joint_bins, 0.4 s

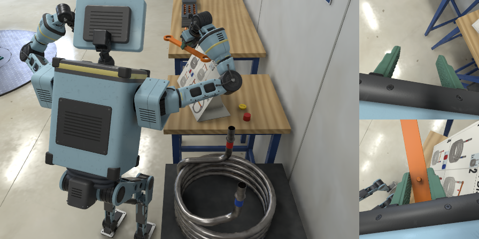R joints 123 58 -47 107 -73 96 1, 486 -258 340, 34 48 -81, 82 -58 0, 29. L joints 121 59 -39 122 -89 104 40, 465 278 340, 58 -21 -79, -34 -94 0, 66. Torso joints 340. Base. Camera -870 -665 1027, 73 24 -64, 30 -95 -2

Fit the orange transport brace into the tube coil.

128 128 128 128 128 128 128 3 128 128 128 128 128 128 128 153 128 137 137 99
